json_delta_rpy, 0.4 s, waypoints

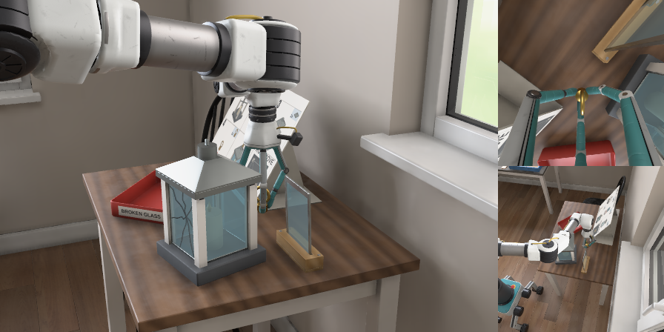R 464 -692 53, 0 0 -100, -20 98 0, 19, tips 0 -14 198, 15 9 198, -14 7 199. Base. Camera -696 -254 605, 89 -31 -35, -33 -94 -1

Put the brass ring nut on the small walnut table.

{"arm": {"position": {"x": 0.5, "y": -0.9, "z": -43.0}, "rotation": {"roll": -0.2, "pitch": -0.3, "yaw": -3.5}, "grip": 0.02, "thumb": {"thumb_x": 1.0, "thumb_y": 13.3, "thumb_z": -4.0}, "index": {"index_x": -26.0, "index_y": -12.0, "index_z": -11.0}, "middle": {"middle_x": 22.9, "middle_y": -10.3, "middle_z": -9.1}}, "base": {"forward": -0.1, "left": -0.1, "turn_left": 0.0}}
